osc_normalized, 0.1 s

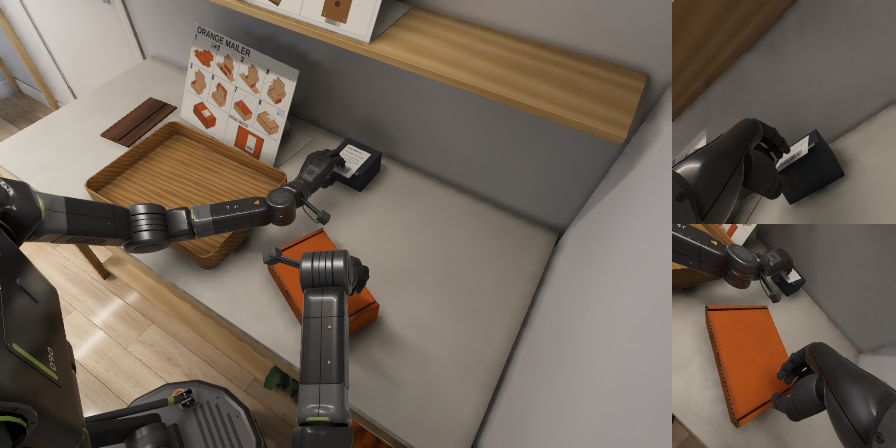R 514 -60 149, -10 -8 -99, 76 64 -13, 20, tips 15 29 124, 21 65 125, 4 65 125, -13 65 122, -27 67 109. L 724 298 81, 68 34 -65, -58 -29 -76, 27, tips 15 -26 124, 21 -68 125, 4 -68 125, -13 -66 122, -27 -68 110. Base. Camera 308 -417 894, 31 54 -78, 87 -49 1

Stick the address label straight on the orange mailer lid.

[0.000, 0.000, 0.000, 0.000, 0.000, 0.000, 0.58, 0.000, 0.000, 0.000, 0.000, 0.000, 0.000, 0.000, 0.000, 0.000, 0.000, 0.000, 0.000, 0.000, 0.000, 0.000, 0.012, 0.004, 0.000, 0.000, 0.000, 0.000, 0.57, 0.000, -0.007, 0.000, 0.000, 0.007, 0.000, 0.000, 0.007, 0.000, 0.000, 0.000, 0.000, 0.000, 0.000, 0.000, 0.000, 0.000, 0.000]
